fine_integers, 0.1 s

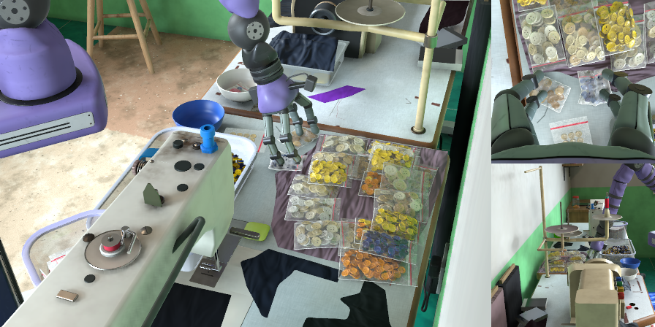R 494 -236 784, 25 -27 -93, -74 -67 -1, 88, tips 18 -52 147, 18 52 147, -18 53 147, -18 -53 147. Camera 9 -1165 1532, 30 74 -60, 91 -40 -5
49392,-23635,78432,26906,-11992,5253,8806,1842,-5217,14689,1842,5189,14676,-1842,5288,14682,-1842,-5345,14656

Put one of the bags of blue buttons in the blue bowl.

49276,-23718,79601,26867,-11954,5227,7597,1842,-4417,14689,1842,4489,14676,-1842,4488,14683,-1842,-4445,14656
